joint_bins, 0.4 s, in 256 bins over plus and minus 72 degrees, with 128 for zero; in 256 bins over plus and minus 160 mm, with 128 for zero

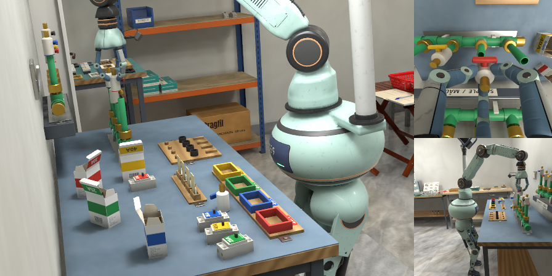R joints 28 34 72 2 70 -90, 523 -275 256, 0 0 -100, 49 87 0, 23, tips 0 -16 145, 18 11 145, -18 11 145. Torso joints 319. Base. Camera 672 1447 574, -23 -92 -30, -96 26 -8

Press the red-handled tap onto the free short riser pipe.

128 129 129 128 125 127 14 128 122 134 134 131 137 122 132 138 128 128 128 128
